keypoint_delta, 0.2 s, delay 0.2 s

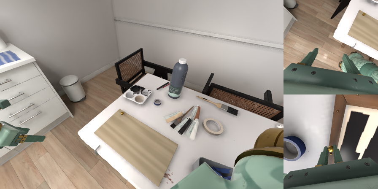R 627 553 -93, -2 100 3, 97 2 -25, 17. L -429 426 217, 14 91 39, 94 1 -35, 80. Base. Head -29 44. Camera 1365, 0 69 72, 100 0 0

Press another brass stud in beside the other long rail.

R492501485517501494485500502 L500500500 B500500500
